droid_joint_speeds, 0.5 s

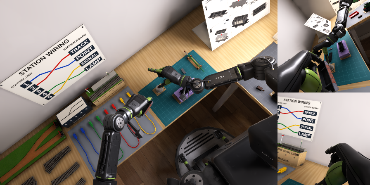R joints 49 23 -85 93 -42 -40 122, 543 75 855, 51 59 -62, 73 8 68, 69, tips 17 -9 124, 15 106 124, 6 43 74, -10 41 66, -22 39 59. L joints 51 71 -53 115 107 -53 -37, 413 208 942, 7 -19 -98, -36 91 -20, 58, tips 15 4 124, 15 -93 127, 7 -45 63, -10 -43 56, -22 -42 51. Torso joints 397. Base. Camera 151 238 1825, 36 -4 -93, -51 -84 -16

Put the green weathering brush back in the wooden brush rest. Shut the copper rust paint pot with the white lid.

[0.06, 0.12, -0.02, 0.20, 0.12, -0.05, -0.08, 0.23, -0.002, -0.004, -0.003, 0.000, 0.000, 0.000, 0.000, 0.000, 0.000, 0.000, 0.000, 0.000, 0.000, 0.000, 0.000, 0.00, 0.01, 0.00, 0.01, -0.01, 0.01, 0.01, 0.55, 0.000, 0.000, 0.000, 0.000, 0.000, 0.000, 0.000, 0.000, 0.000, 0.000, 0.000, 0.000, 0.000, 0.000, 0.000, 0.001, 0.000, 0.000, 0.000]
